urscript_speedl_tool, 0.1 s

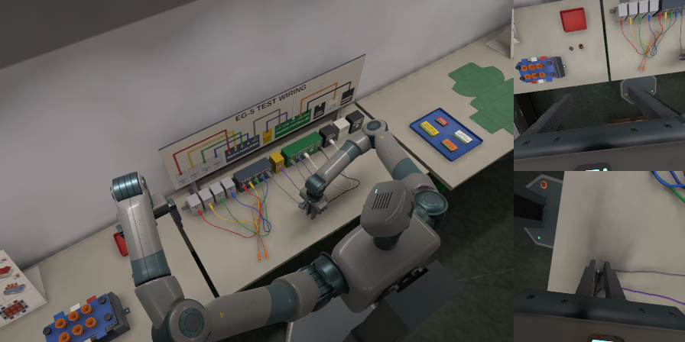R 196 1487 787, 1 100 0, -63 1 78, 20. L -333 970 454, 0 100 0, 85 0 53, 128. Base. Camera 1513, -3 82 57, 100 4 0

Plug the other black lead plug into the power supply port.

speedl(in_tool([-0.029, 0.000, 0.024, 0.00, 0.00, 0.00]), a=5) # right
rq_move(216) # right
speedl(in_tool([0.000, 0.000, 0.000, 0.00, 0.00, 0.00]), a=5) # left
rq_move(0) # left
set_base([0.000, 0.000, 0.00])
